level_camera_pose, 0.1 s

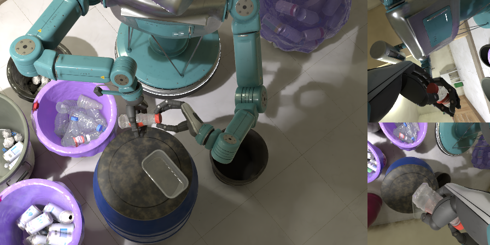R -59 1562 483, 11 45 -89, 33 83 45, 2, tips 15 32 121, 21 56 122, 5 42 121. L 4 1520 521, -94 34 1, 8 26 -96, 24, tips 15 -25 124, 24 -64 126, 6 -64 126. Camera 2366, 5 95 32, 100 -5 0
R485891371511545411533583545002t500500500i500500500m500500500 L501880380406534501508526404024t500500500i500500500m500500500

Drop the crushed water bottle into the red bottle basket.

R485891371511545411533583546000t502510498i500494498m500496498 L501880380406534501508526404007t501480495i499506497m500506497
